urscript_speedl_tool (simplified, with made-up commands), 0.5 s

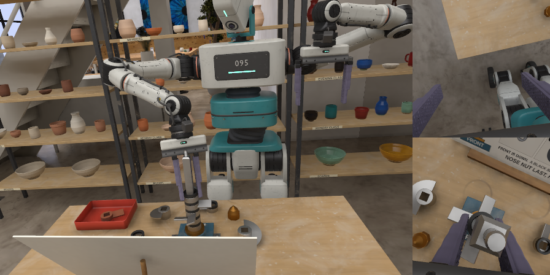R -81 431 688, 7 94 -34, -98 0 -19, 41. L 348 229 865, 0 100 0, -99 0 14, 128. Base. Camera 587, -3 35 94, 100 8 0

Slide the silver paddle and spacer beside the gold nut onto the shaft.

right: speedl(in_tool([0.000, 0.000, 0.000, 0.00, 0.00, 0.00]), a=5)
right: rq_move(123)
left: speedl(in_tool([0.000, 0.000, 0.000, 0.00, 0.00, 0.00]), a=5)
left: rq_move(0)
set_base([0.000, 0.000, 0.000])
